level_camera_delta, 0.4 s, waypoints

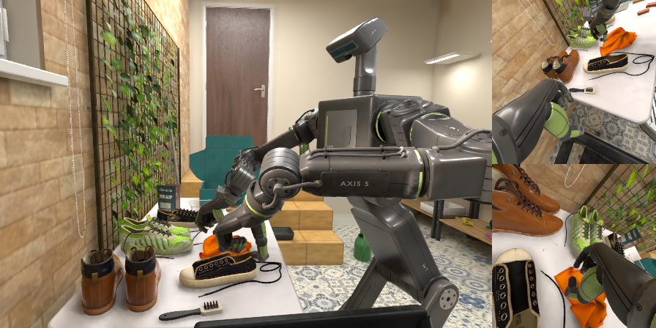R -110 362 949, -1 100 0, -90 -1 45, 10, tips 17 28 106, 18 63 108, 6 43 75, -10 40 66, -22 39 59. L 4 268 579, 10 98 14, 78 0 -62, 16, tips 17 -25 107, 17 -69 108, 6 -44 74, -10 -40 66, -22 -39 60. Base. Camera 467, 0 13 99, 100 -2 0

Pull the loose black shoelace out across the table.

R500502499500500500498t500501500i499497499m500501500r500500500l500500500 L500500500500500500501t499500500m500500500r500500500l500500500 B500500500
